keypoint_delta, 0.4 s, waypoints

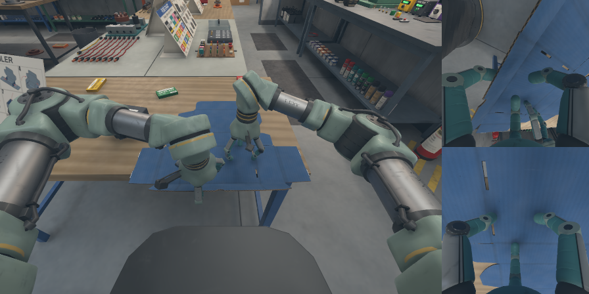R 73 473 429, -1 100 -1, -89 -1 46, 72, tips 0 -44 146, 37 23 147, -39 22 146. L -56 443 295, -1 96 27, -88 -14 45, 51, tips 0 32 133, 34 -18 134, -27 -16 133. Base. Head 0 46. Camera 490, 0 72 69, 100 0 0

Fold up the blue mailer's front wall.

R500515498506499500498500505t500499500i503503502m498502500 L498487565518503489486497505t500500499i487505496m500499500 B500500500
